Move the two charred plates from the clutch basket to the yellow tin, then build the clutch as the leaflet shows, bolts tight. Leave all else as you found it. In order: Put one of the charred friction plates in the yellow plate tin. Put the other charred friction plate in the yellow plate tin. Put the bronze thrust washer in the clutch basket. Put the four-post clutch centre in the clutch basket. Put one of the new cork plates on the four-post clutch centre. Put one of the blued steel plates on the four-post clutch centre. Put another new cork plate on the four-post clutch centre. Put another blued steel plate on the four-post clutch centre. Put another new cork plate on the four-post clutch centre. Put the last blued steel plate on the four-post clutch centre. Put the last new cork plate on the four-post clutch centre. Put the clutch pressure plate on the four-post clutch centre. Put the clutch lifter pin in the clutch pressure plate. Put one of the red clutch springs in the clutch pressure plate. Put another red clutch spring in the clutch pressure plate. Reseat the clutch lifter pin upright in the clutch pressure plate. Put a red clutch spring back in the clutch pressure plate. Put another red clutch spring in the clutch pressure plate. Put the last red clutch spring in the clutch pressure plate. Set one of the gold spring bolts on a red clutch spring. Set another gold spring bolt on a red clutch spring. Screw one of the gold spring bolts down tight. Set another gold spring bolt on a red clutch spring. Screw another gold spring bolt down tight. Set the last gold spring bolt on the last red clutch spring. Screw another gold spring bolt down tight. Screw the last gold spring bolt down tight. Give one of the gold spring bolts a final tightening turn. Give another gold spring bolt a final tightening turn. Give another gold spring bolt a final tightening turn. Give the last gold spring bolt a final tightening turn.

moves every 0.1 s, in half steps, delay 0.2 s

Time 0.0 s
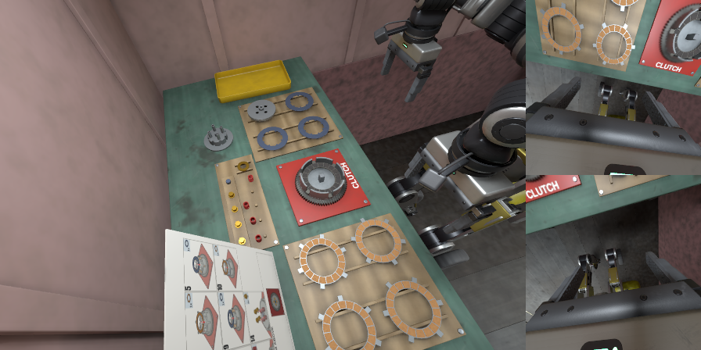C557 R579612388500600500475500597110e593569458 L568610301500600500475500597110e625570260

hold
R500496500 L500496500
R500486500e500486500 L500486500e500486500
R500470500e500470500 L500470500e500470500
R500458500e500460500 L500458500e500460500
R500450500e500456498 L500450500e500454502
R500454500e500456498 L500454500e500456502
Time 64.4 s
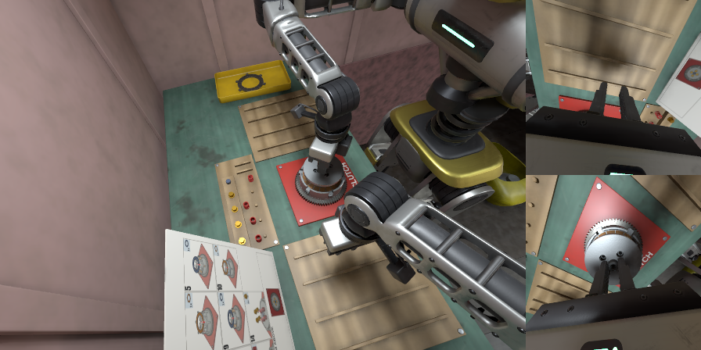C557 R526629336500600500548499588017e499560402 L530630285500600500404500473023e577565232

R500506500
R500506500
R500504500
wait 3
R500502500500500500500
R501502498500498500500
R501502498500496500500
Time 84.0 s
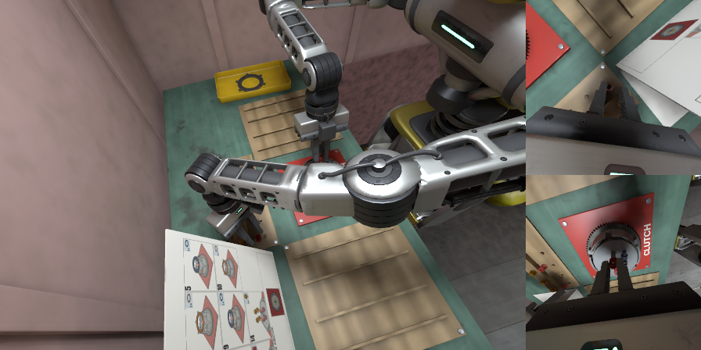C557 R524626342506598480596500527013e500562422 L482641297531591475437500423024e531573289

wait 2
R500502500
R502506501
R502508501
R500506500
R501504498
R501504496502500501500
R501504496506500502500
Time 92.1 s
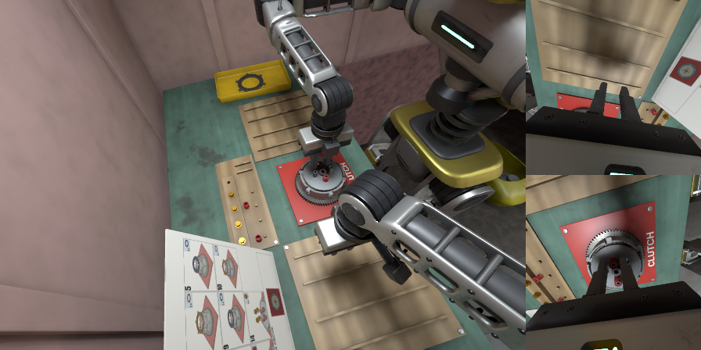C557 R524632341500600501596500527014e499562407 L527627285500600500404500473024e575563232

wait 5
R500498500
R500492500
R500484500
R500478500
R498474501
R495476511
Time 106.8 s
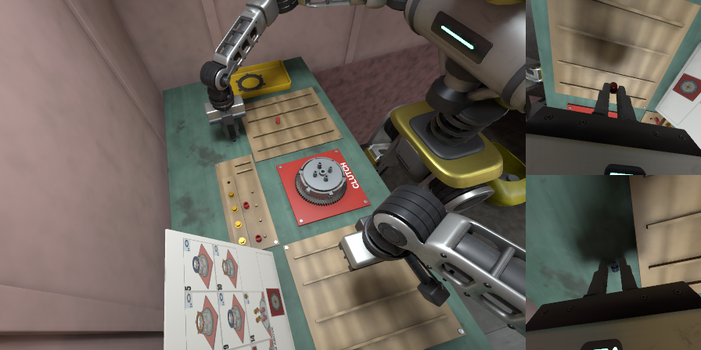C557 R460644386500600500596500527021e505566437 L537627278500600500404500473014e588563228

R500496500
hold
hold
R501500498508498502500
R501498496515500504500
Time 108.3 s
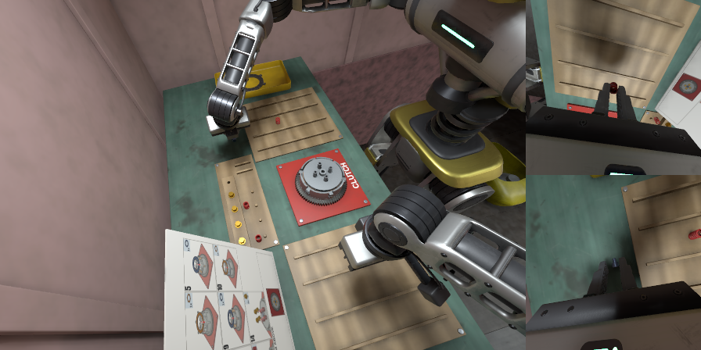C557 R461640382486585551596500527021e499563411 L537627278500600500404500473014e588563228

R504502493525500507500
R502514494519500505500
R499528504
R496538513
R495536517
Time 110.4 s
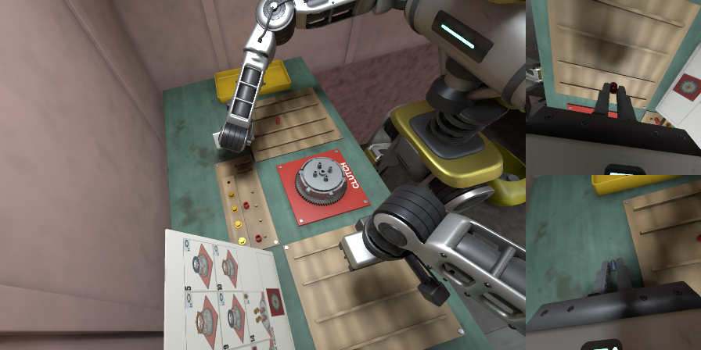C557 R461645384480571568596500527013e500568401 L537627278500600500404500473014e588563228

hold
hold
R500492500
R500484500496500499500
R498486499487502496500
R500494500477502494500
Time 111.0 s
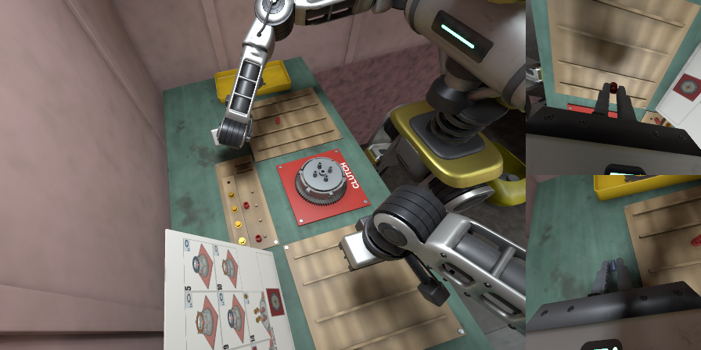C557 R461641384481571568596500527013e499565403 L537627278500600500404500473014e588563228

R499500502471500492500
R499500502467500491500
R500502500463500490500
R500502500463500490500
R500502500463500490500
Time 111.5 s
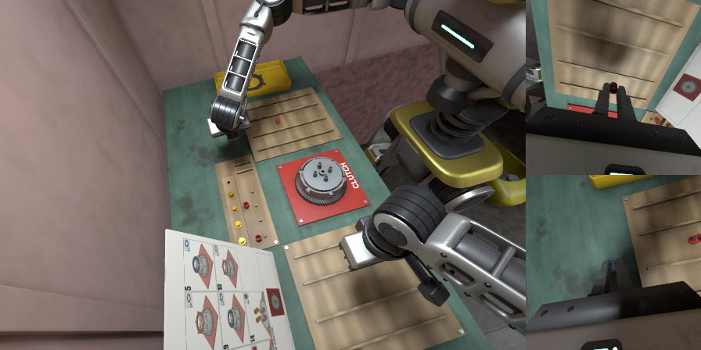C557 R460640384487588545596500527013e500562417 L537627278500600500404500473014e588563228

R501502498465500490500
R500502500465500490500
R500502500463500490500
R501500498463500490500
R501500498465500490500
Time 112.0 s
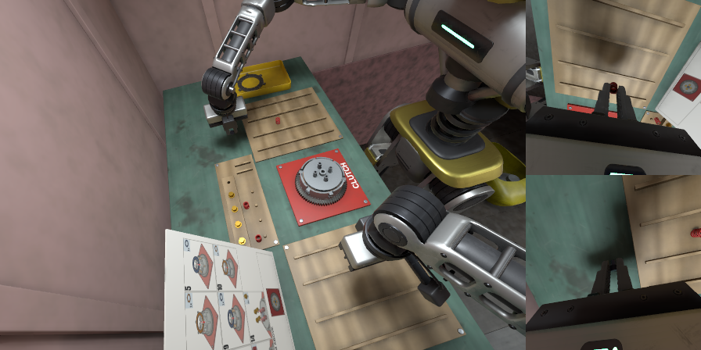C557 R461641384495599516596500527013e503563432 L537627278500600500404500473014e588563228

R500500500465500490500
R500500500463500490500
R500500500463500490500
R501500498465500490500
R501498498465500490500
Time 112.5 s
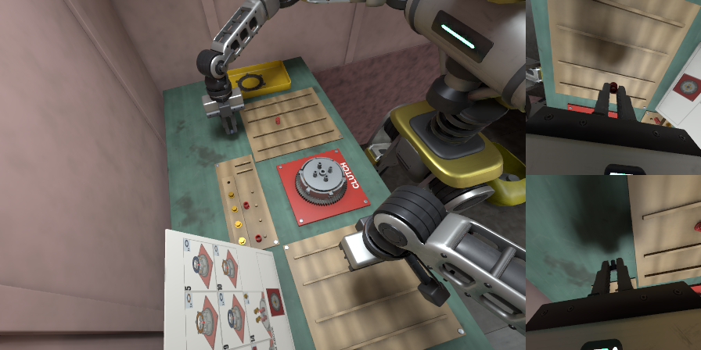C557 R461641383506598479596500527013e508567443 L537627278500600500404500473014e588563228

R500498500465500490500
R500498500463500490500
R500500500463500490500
R500500500465500490500
R499500502469500491500
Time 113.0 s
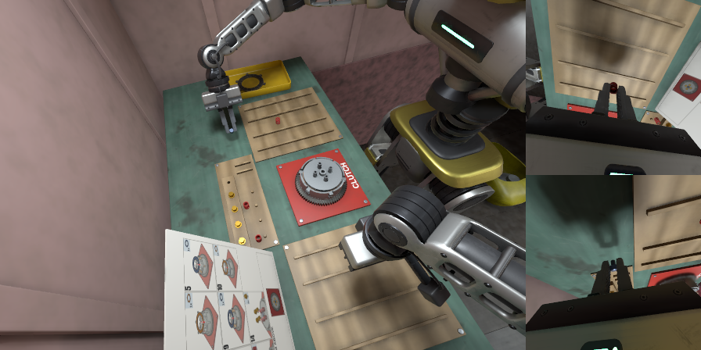C557 R461640383513586450596500527013e512574448 L537627278500600500404500473014e588563228

R499504502475500493500
R500510500483500495500
R501518498490500497500
R501524498
R500524500
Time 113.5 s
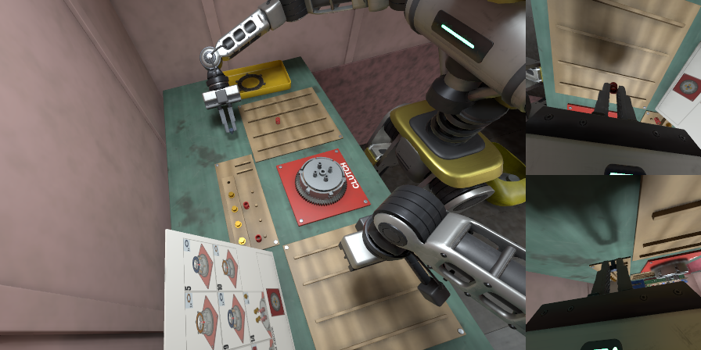C557 R460642383519571432596500527013e514580447 L537627278500600500404500473014e588563228

R500520500
R500518500
R500518500
R500512500
R500506500
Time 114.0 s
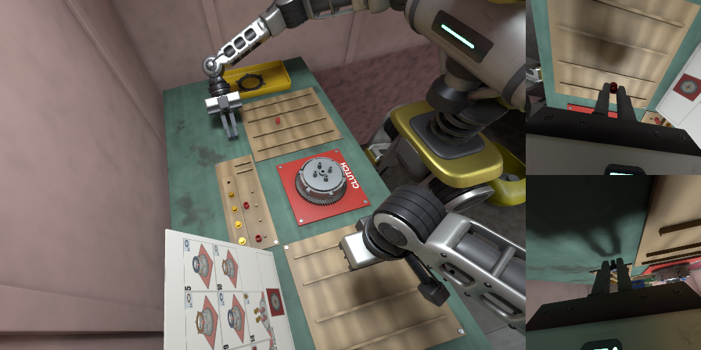C557 R461647383519570432596500527013e513583444 L537627278500600500404500473014e588563228

hold
R500500500500500500511
R500500500
hold
hold
hold
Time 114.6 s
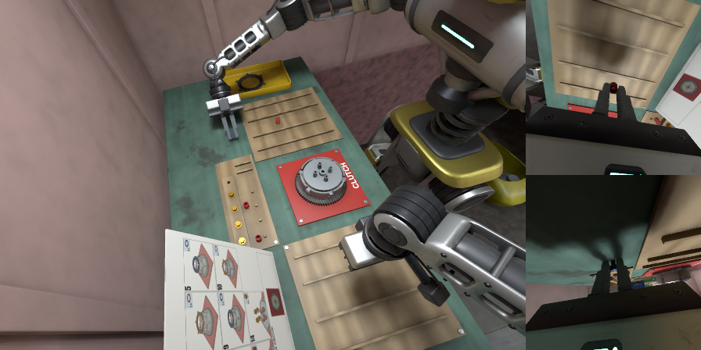C557 R461649383519570432596500527013e513583444 L537627278500600500404500473014e588563228

hold
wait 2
R500496500
R500486500
R500478500502500501500
R500482500512500503500
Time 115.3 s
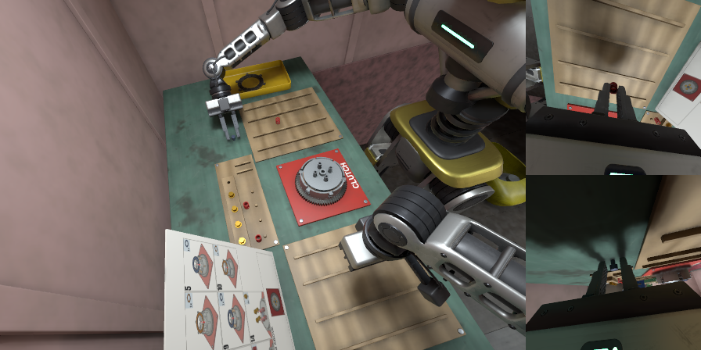C557 R461648383519571432596500527024e513583445 L537627278500600500404500473014e588563228

R500492500523500506500e490470506
R501498498531500507500e489464501
R501498498533500509500
R501498498535500510500
R500498500535500510500
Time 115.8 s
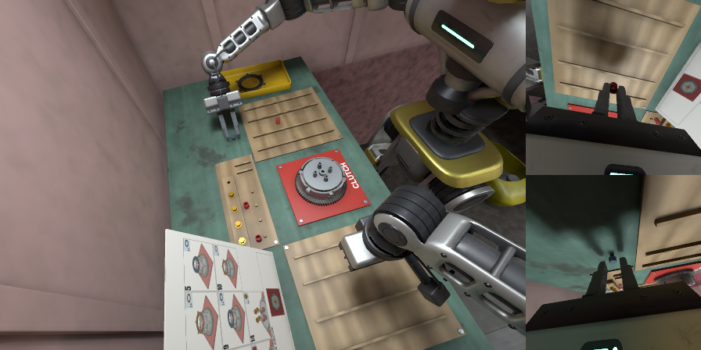C557 R461645383514584448596500527024e512575446 L537627278500600500404500473014e588563228

R501496498535500510500
R500496500535500510500
R500494500535498510500
R500494500533500509500
R500494500529500508500
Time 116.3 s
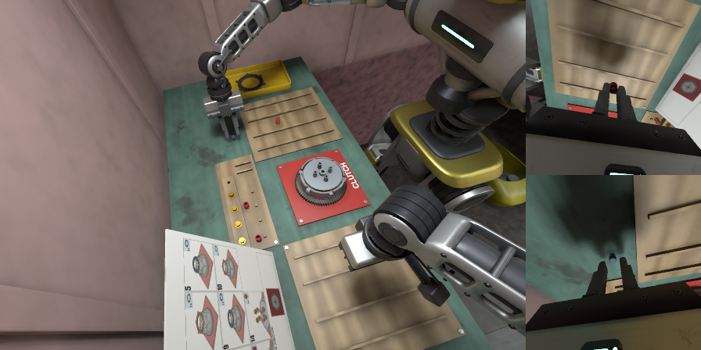C557 R461644383505598482596500527024e508568442 L537627278500600500404500473014e588563228

R500496500525500507500
R500498500519500505500
R500500500512500503500
R499502502506500500500
R500502500
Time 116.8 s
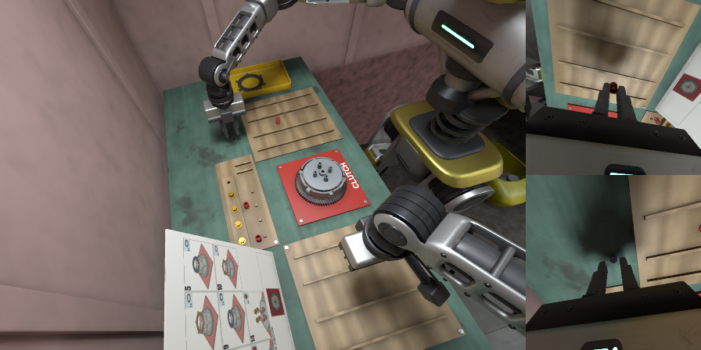C557 R461643383500600499596501527024e505565436 L537627278500600500404500473014e588563228

R501500498500500500500
hold
hold
hold
hold
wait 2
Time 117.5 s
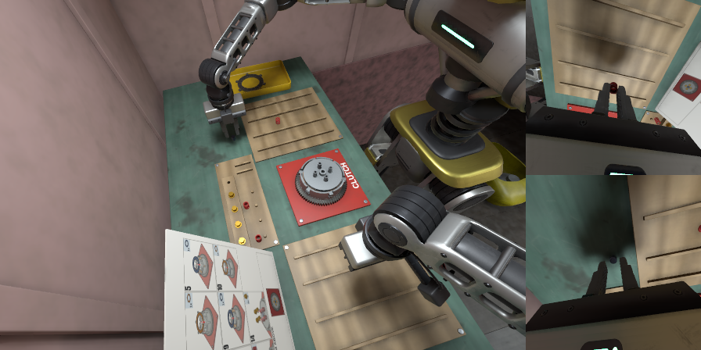C557 R461643383500600500596500527024e504565435 L537627278500600500404500473014e588563228

R499510502
R499518502
R500518500
R500512500
R500508500
hold
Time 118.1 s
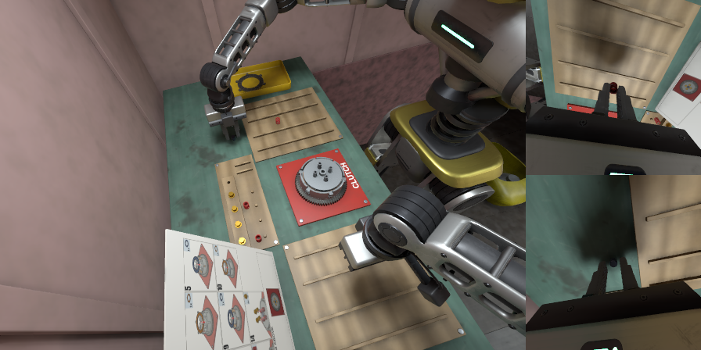C557 R461646383500600500596500527024e504566435 L537627278500600500404500473014e588563228

hold
R500500500500500500485
hold
hold
hold
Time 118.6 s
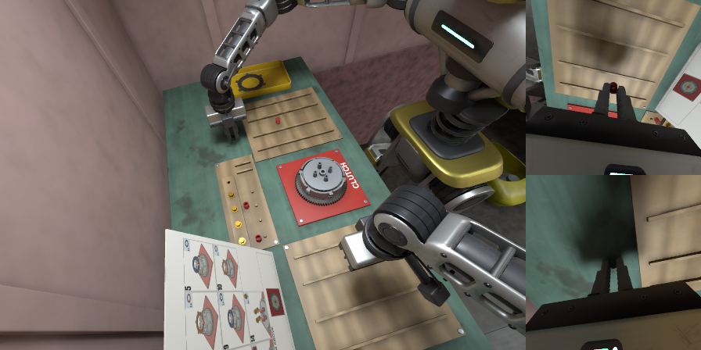C557 R460647383500600500596500527012e504567435 L537627278500600500404500473014e588563228

R500500500500500500496
hold
R501496498
R502482499
R505466497500502500500
R523452484500508500500e502470509
R544446469500516500500e502466509
R562450455500522500500e498470501
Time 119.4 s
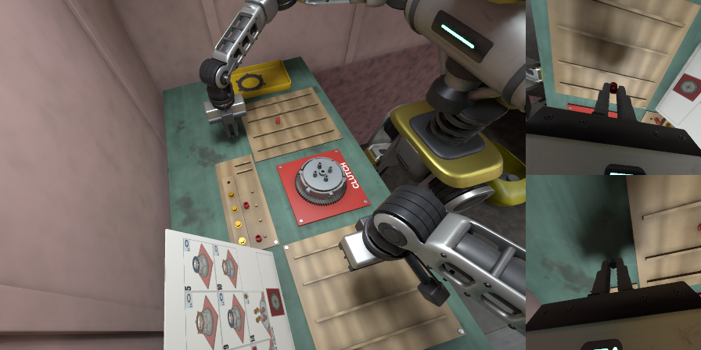C557 R463640381500600500597500524012e505563436 L537627278500600500404500473014e588562228

R575458446501526498500
R581464441501526498500
R581470440500528500500
R583476442500530500500
R583478440501530498500
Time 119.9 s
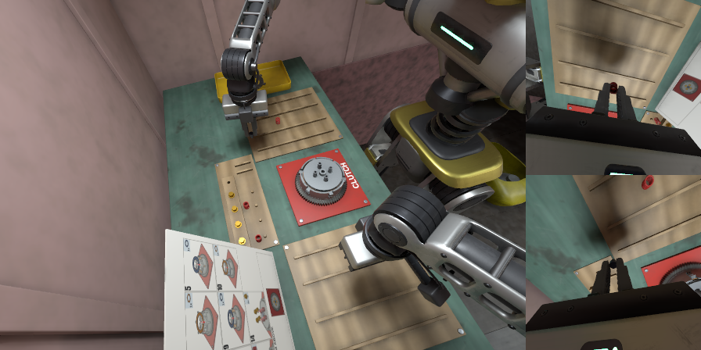C557 R483629367499600500600501501012e504557434 L537627278500600500404500473014e588563228

R584482438501530498500
R586484439500530500500
R586488439500530500500
R583490440498530499500
R583494440498530499500
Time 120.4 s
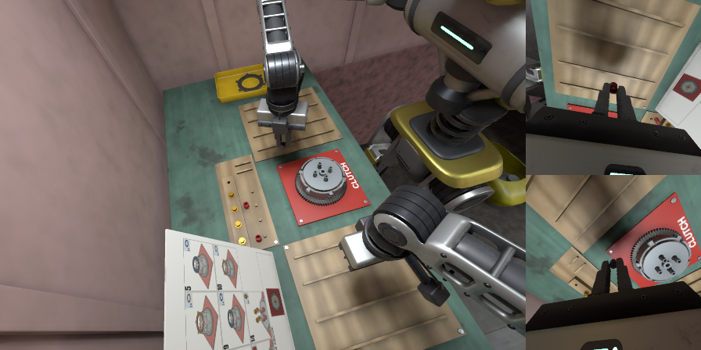C557 R506624350500600500596501474012e500555421 L537627278500600500404500473014e588563228

R580498443500528500500e496494426
R565504454501522498500 Le500496500
R546512467501516498500
R524520482500510500500
R508522494
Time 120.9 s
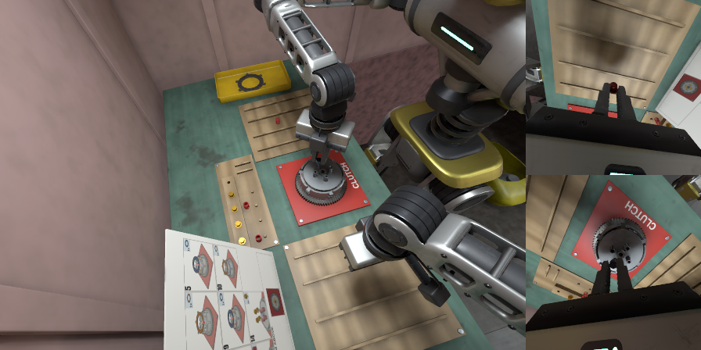C557 R525625337500600500588500453012e499554403 L537627278500600500404500473014e588562228

R500514500
hold
hold
hold
hold
hold
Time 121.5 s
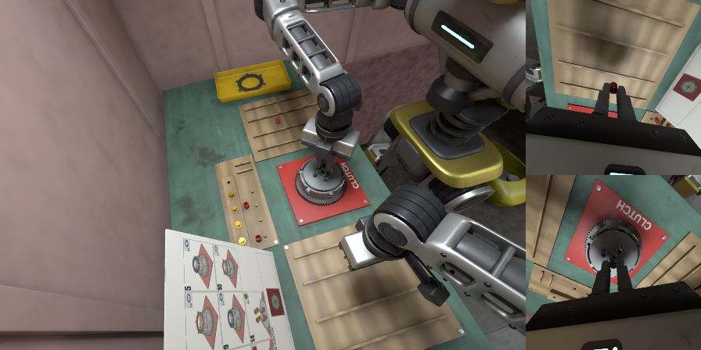C557 R526628336500600500587500451012e499556401 L537627278500600500404500473014e588563228

hold
R501502498510500494500
R501506498520500489500
R501508496523500486500
R501506498522500487500
R500506500515500492500
R500506500
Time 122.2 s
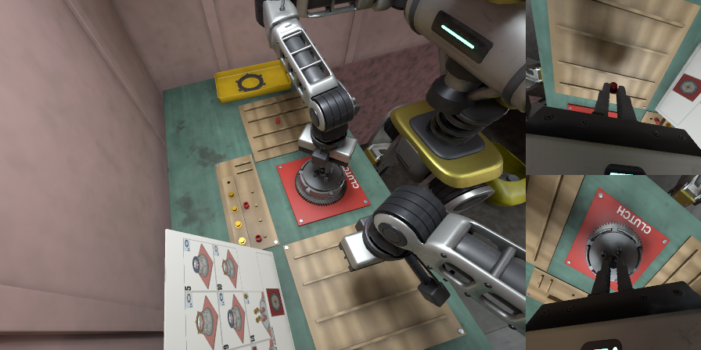C557 R526629336509598516587500451012e500558394 L537627278500600500404500473014e588563228

R498504499
R497502497
R499502496498500501500
R501502498495500503500
R500502500488500507500
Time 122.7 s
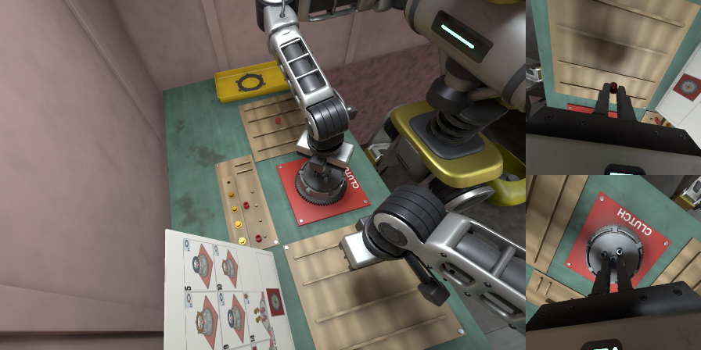C557 R525630335510598518587500451012e501559393 L537627278500600500404500473014e588563228

R501502502480500511500
R501502504478500513500
R501502504480500511500
R501502502488500505500
hold
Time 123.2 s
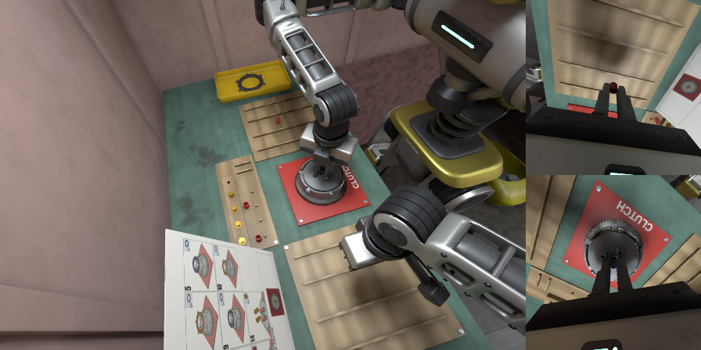C557 R526631336501600502587500451012e499558400 L537627278500600500404500473014e588563228

R502500501500500500500
hold
R500500500
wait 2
R500500500500500500510
R500500500500500500508
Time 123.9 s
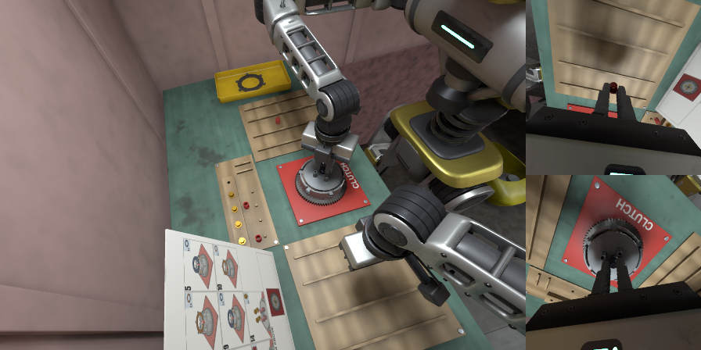C557 R526631336500600500587500451012e499558401 L537627278500600500404500473014e588563228

hold
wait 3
R500498500
R500492500
R500486500
R500484500
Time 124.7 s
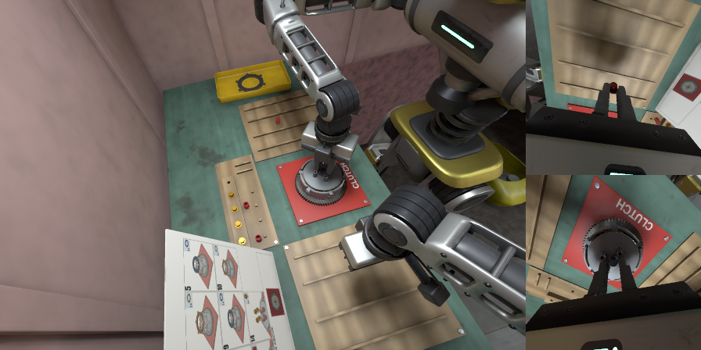C557 R526631336500600500587500451020e499557401 L537627278500600500404500473014e588563228

R500486500
hold
hold
hold
R495494511500496500503 L498498514502500501500
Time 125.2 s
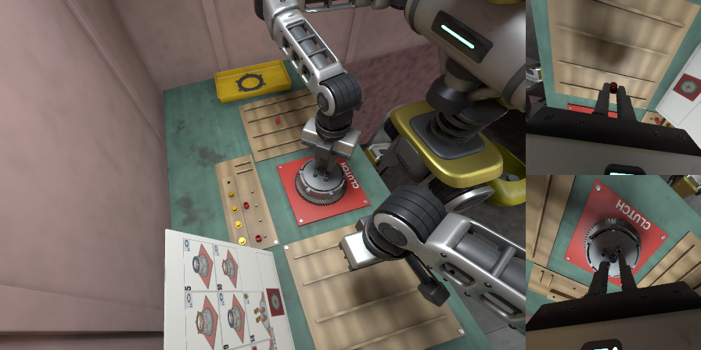C557 R526627336500600500587500451020e499556401 L537627278500600500404500473014e588563228

R489490526500490500500 L494496529504500501500
R477494554500482500500 L489494555506500502500
R466504578500472500500 L486492579508500502500
R458512590500468500500 L484490595510500503500
R457516596500466500500 L482490601512500503500e422504534
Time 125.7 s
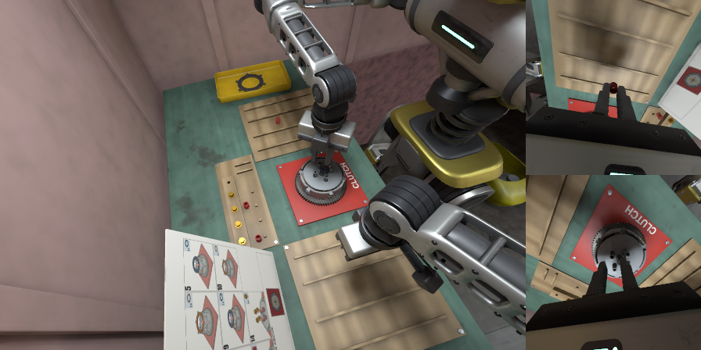C557 R522626344500600500592500460023e499555414 L535626287499600503404500473014e579564230

R457518596500464500500 L482490603513500504500e422506541
R457520596500464500500 L480490602513500504500e426508544
R459522596500466500500 L483492599512500503500e428508549
R457522596500466500500 L484494595512500503500
R457526596502464501500 L486500579510500503500
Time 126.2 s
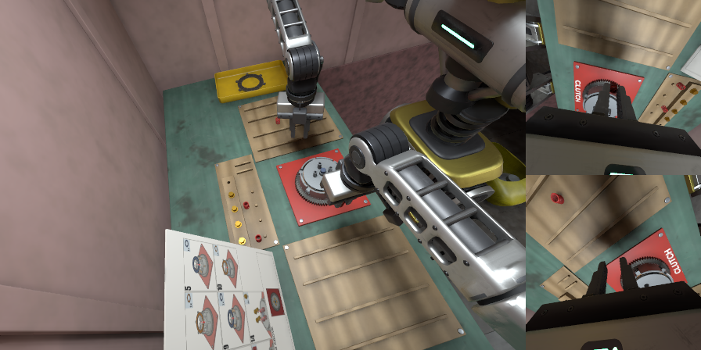C557 R510631370500600499600500492023e507556443 L530623315496599514404500473014e558565242

R460528593502466501500 L488506557508500502500
R465526582500470500500 L494514529
R471524567500476500500e537504539 L500518508
R481522540502484501500e516500517 L501514498
R491520516502492501500
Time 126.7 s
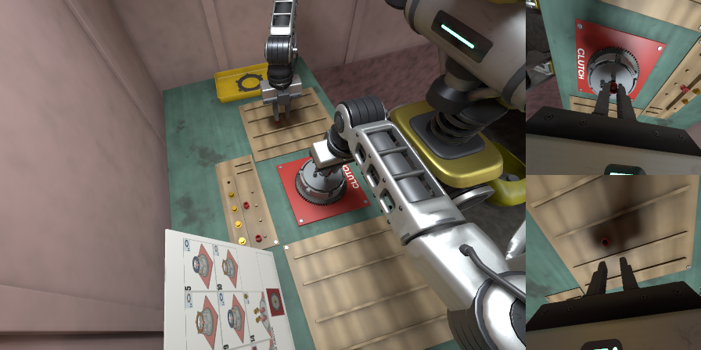C557 R499639396500600499597500524023e521558460 L528625331495598520404500473014e550569250

R499512504
R500504500
hold
hold
hold
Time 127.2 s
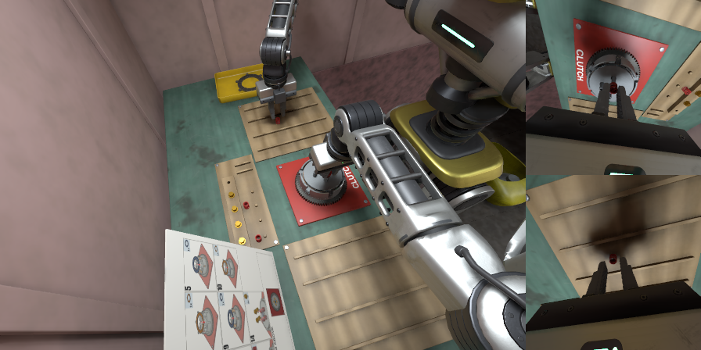C557 R498641399500600500596500527023e521558461 L527626330495598520404500473014e550569250

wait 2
L500502500
L500506500
L500508500
L499506502
L499504504
L499504504
L499504502494500498500
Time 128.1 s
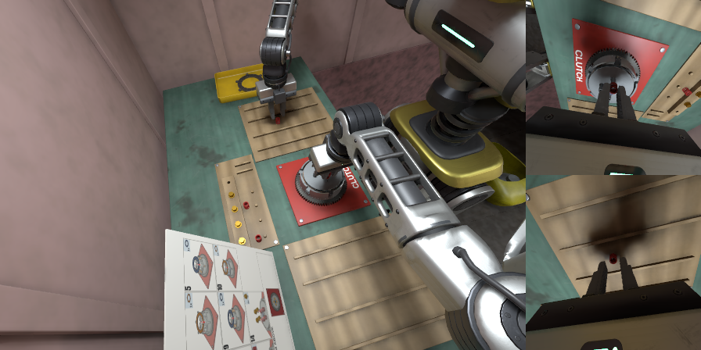C557 R498641398500600500596500527023e521558461 L527627330494598520404500473014e550570250

L499506502490500497500
L499506502492500498500
hold
hold
L500500500504500501500
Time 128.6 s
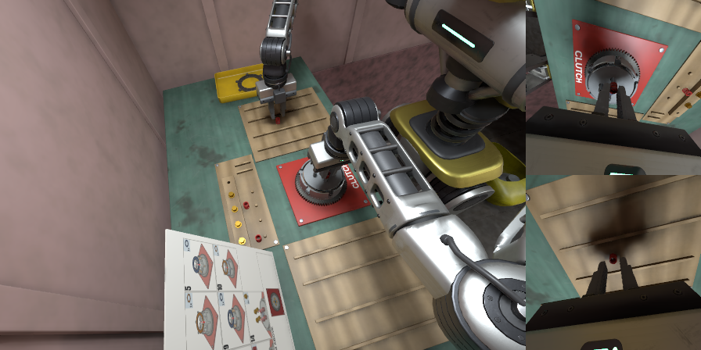C557 R498641399500600500596500527023e521558461 L527628331496599515404500473014e547569253

L501494498506500502500
L501488496506500502500
L502486494506500502500
L501494498
L500504500
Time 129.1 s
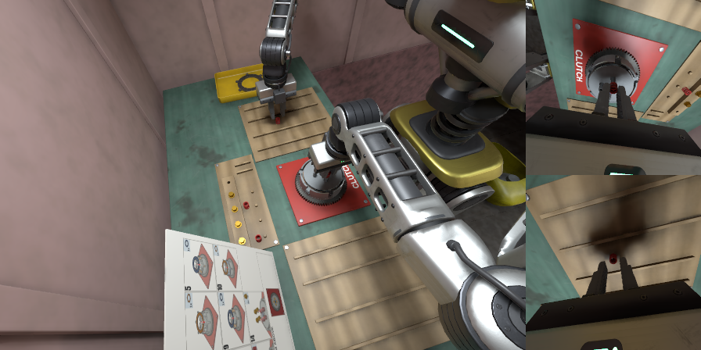C557 R498641398500600500596500527023e521558461 L527626330495598520404500473014e550569250

hold
L500502500
hold
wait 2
L500502500502500501500
L502506501504500501500
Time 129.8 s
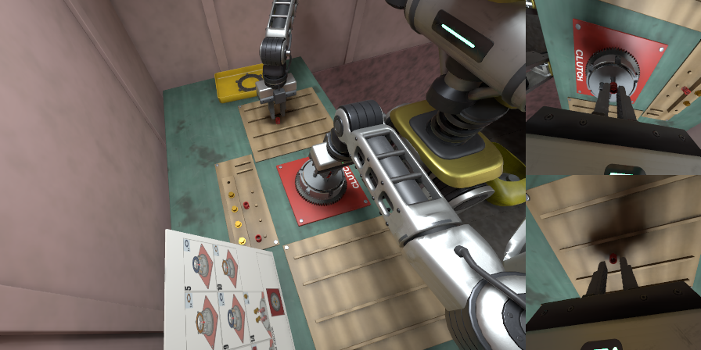C557 R498641398500600500596500527023e521558461 L527626330494598520404500473014e550569250

L502508501
L499506502
L499504504
L499504504498500499500
L499504502494500498500
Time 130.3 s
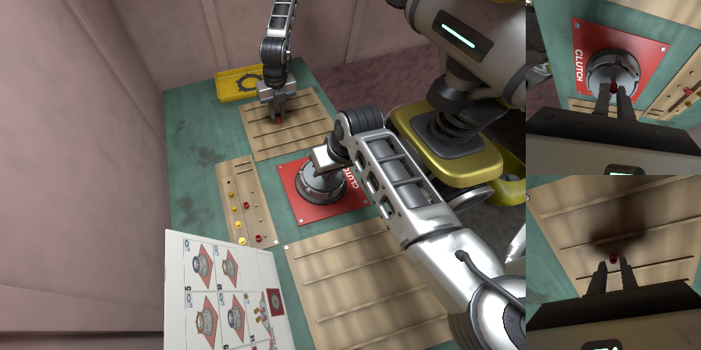C557 R498641398500600500596500527023e521558461 L527628331494597521404500473014e551571249

L499504502490500497500
L499504502492500498500
hold
hold
hold
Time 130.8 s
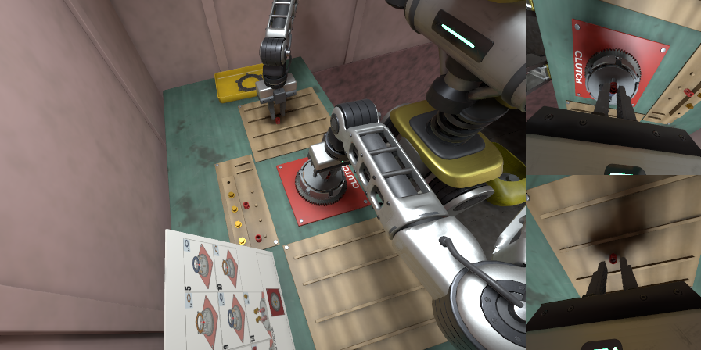C557 R498641398500600500596500527023e521558461 L527629331496599516404500473014e548570252

L500506500488500497500
L499512502475500493500
L499514502477500494500
L500512500487500496510
L500506500496500499507
L500502500
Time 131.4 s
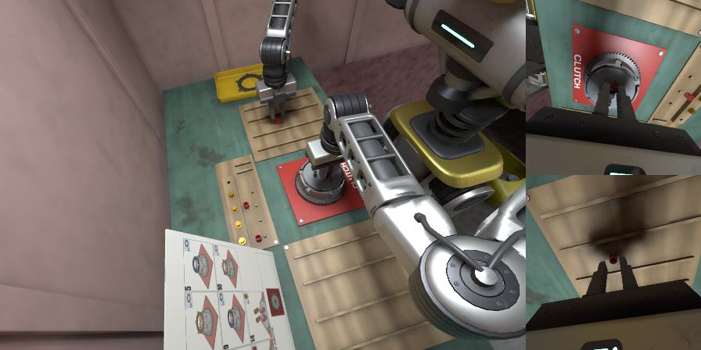C557 R498641399500600500596500527023e521558461 L527631331499600503404500473014e542569260

hold
R500502500 L500500500
R500512500 L500498500
R500522500 L500494500500498500500
R500520500 L496486499498494499500
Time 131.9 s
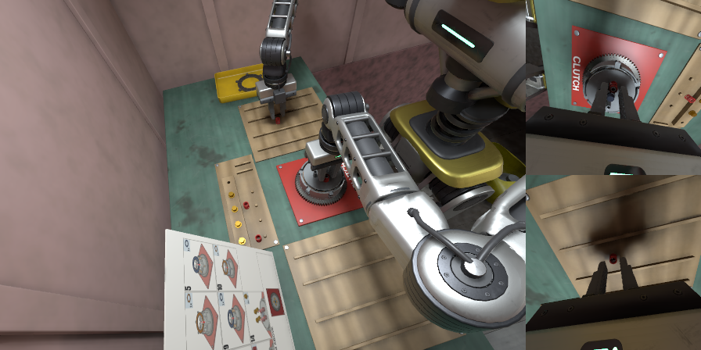C557 R498642398500600500596500527023e521559461 L527631331500600502404500473021e542570260

R500512500 L493480496500490500503
R500506500 L488482490500480500500
R500504500500500500484 L483488485500470500500
L480494484500464500500
L480496484500464500500
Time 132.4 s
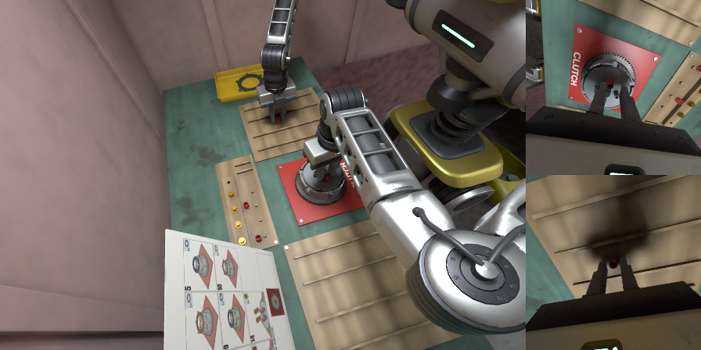C557 R498646399500600500596500527014e520560460 L525627329500600501409500459024e542568259

R500500500 L480500484500464500500
R501498498 L478500483500462500500
R505488489498500499500 L478502483501462498500
R511478474 L480502484501464498500
R522470450494500498500 L479502486500464500500e501492498
